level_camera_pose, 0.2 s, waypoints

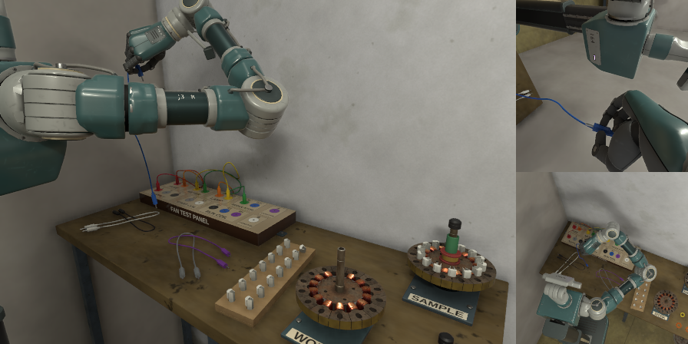R -311 -26 868, -61 56 56, -60 14 -79, 1, tips 18 35 106, 19 57 108, 7 45 63, -10 43 56, -22 42 51. Base. Camera 439, -1 28 96, 100 3 0
R422493467439556556440514421001t500500500i500500500m500500500r500500500l500500500 B500500500

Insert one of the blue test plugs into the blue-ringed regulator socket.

R424496465437555555442514420001t501504498i501495497
